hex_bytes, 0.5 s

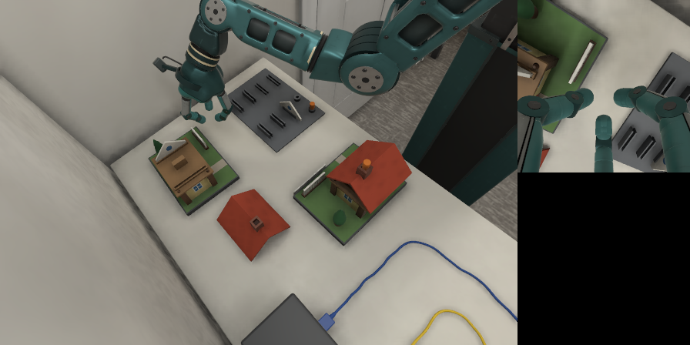R -187 543 460, -12 99 6, 78 6 62, 26, tips 0 -21 152, 18 10 152, -18 11 153. Base. Camera 1464, -11 87 47, 99 13 0

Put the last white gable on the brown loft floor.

606D007937CAC317C0D2F800800800800800800800800800800800800
